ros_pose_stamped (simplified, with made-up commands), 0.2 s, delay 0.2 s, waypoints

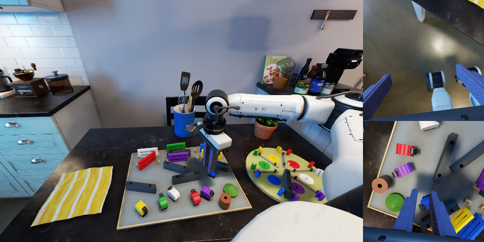R 355 -395 99, -1 -1 -100, 95 -32 0, 24. L 396 194 200, 0 0 -100, 0 -100 0, 128. Base. Head -42 31. Camera 137 -60 528, 64 -57 -51, -67 -74 0
right_pose: {position: {x: 0.3550, y: -0.3952, z: 0.0992}, orientation: {x: 0.813, y: 0.582, z: -0.005, w: 0.001}}
right_gripper: {position: 0.0237}
left_pose: {position: {x: 0.3958, y: 0.1940, z: 0.2003}, orientation: {x: -1.000, y: 0.000, z: 0.000, w: 0.000}}
left_gripper: {position: 0.1280}
base: {forward: 0.0000, left: 0.0000, turn_left: 0.000}
head: {pan: -0.734, tilt: 0.540}

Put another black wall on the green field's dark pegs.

right_pose: {position: {x: 0.4123, y: -0.3392, z: 0.0842}, orientation: {x: 0.858, y: 0.514, z: 0.001, w: 0.001}}
left_pose: {position: {x: 0.3949, y: 0.1941, z: 0.2002}, orientation: {x: -1.000, y: 0.000, z: 0.000, w: 0.000}}
